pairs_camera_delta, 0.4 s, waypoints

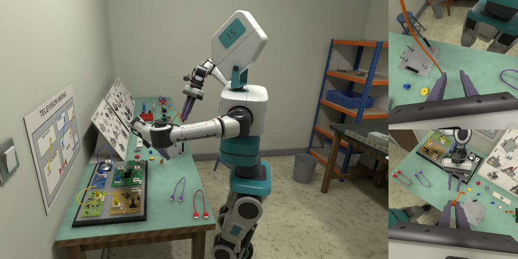R -56 -66 1362, -37 92 12, -56 -32 77, 13. L -156 143 1376, 45 65 61, 56 32 -76, 42. Base. Camera 1565, 2 -93 -37

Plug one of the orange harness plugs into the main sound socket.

R: position x=+0 y=+0 z=-1 grip=-13 | L: position x=+0 y=+0 z=+0 rotation rx=-0.1 ry=-0.1 rz=-0.2 | base forward=+0 left=+0 turn_left=+0.0
